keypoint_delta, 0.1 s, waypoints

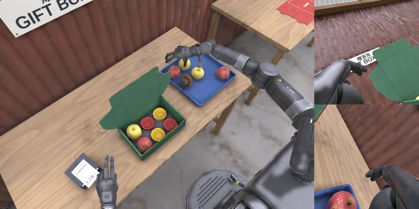R 86 928 833, -25 95 20, -95 -28 13, 96, tips 15 -10 124, 24 103 125, 6 103 126, -10 40 66, -22 39 59. L -209 885 221, -10 37 92, 4 93 -37, 96, tips 15 12 123, 24 -105 124, 6 -106 125, -10 -40 67, -21 -39 60. Camera 1855, -2 86 51, 100 2 0

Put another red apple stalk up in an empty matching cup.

R500505500499500500499500500t500503501i500497500m500498500r500500500l500500500 L500500500t500500500i499500500r500500500l500500500
